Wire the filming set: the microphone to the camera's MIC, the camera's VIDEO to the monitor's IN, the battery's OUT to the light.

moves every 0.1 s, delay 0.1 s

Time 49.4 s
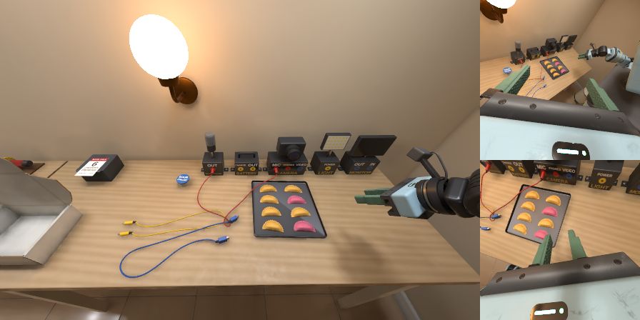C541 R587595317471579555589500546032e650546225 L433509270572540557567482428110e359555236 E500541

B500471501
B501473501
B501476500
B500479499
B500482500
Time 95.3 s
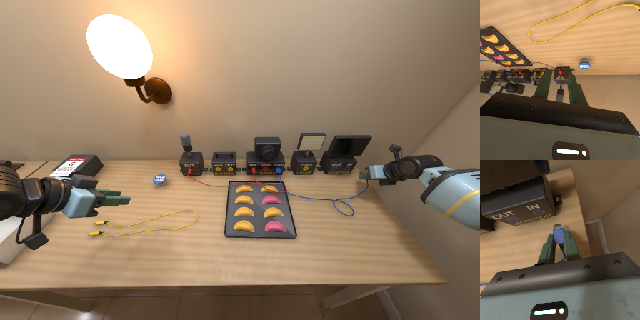C541 R633630369500582557600500500019e633575261 L419594318529579554412500547032e356548228 E500541

R482507512
R488505511
R494502509
R497501508
R499500506
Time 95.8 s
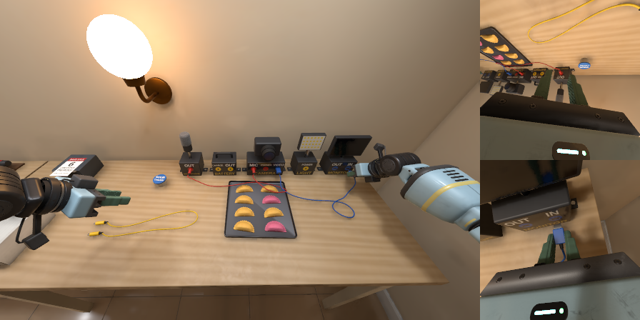C541 R627632374499582557600500501019e628577267 L419594318529579554412500547032e356548228 E500541

R500500503
hold
hold
R500500500
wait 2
R500500504
R500500507
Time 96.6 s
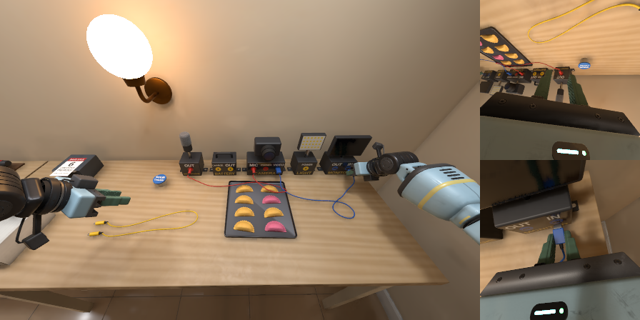C541 R627632376499582557600500501019e627577268 L419594318529579554412500547032e356548228 E500541

R500500508
R500500508 L500500500
hold
hold
hold
